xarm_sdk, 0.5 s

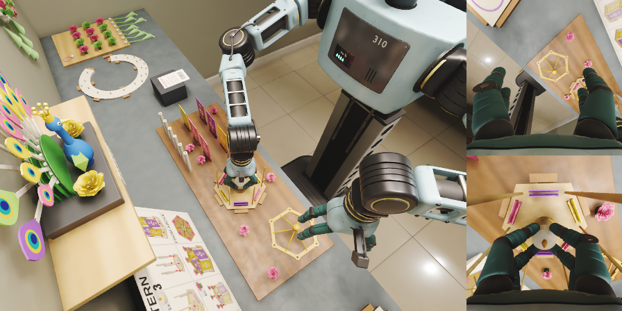R 485 4 64, 0 -1 -100, -86 51 0, 13, tips 19 -14 130, 19 15 130, -19 15 130, -19 -15 130. L 442 293 249, 0 0 -100, 74 -67 0, 112, tips 19 66 131, 19 -66 131, -19 -66 131, -19 66 131. Base. Camera 709 322 789, -30 -47 -83, -85 53 0
right.set_servo_cartesian([484.9, 3.7, 63.5, -179.9, -0.3, -120.7])
right.set_gripper_position(99)
right.move_thumb(19.1, -13.7, 130.2)
right.move_index(18.6, 15.4, 130.3)
right.move_middle(-18.6, 15.4, 130.3)
right.move_ring(-18.6, -14.8, 130.3)
left.set_servo_cartesian([441.6, 293.3, 249.5, 179.7, 0.0, 47.7])
left.set_gripper_position(850)
left.move_thumb(18.6, 66.1, 131.0)
left.move_index(18.6, -66.1, 131.1)
left.move_middle(-18.6, -66.1, 131.1)
left.move_ring(-18.6, 66.1, 131.0)
base.move(0.0, 0.0, 0.0)

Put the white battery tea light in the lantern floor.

right.set_servo_cartesian([484.8, 2.5, 51.6, -179.8, -0.1, -120.8])
right.set_gripper_position(3)
right.move_thumb(18.1, -8.7, 129.2)
right.move_index(19.6, 6.4, 127.3)
right.move_middle(-17.6, 5.5, 127.3)
right.move_ring(-17.6, -5.8, 127.3)
left.set_servo_cartesian([441.6, 293.6, 249.4, 179.7, 0.0, 47.7])
